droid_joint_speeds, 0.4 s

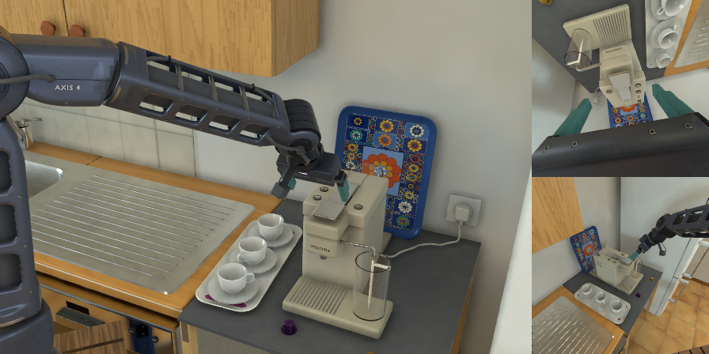R joints -25 -1 -18 116 32 40 -57, 732 76 335, 40 40 -82, -70 71 0, 106. Camera 289 -895 921, 29 84 -46, 95 -33 -1

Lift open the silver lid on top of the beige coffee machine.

[0.00, 0.02, 0.00, 0.00, 0.02, -0.01, -0.02, 0.10]
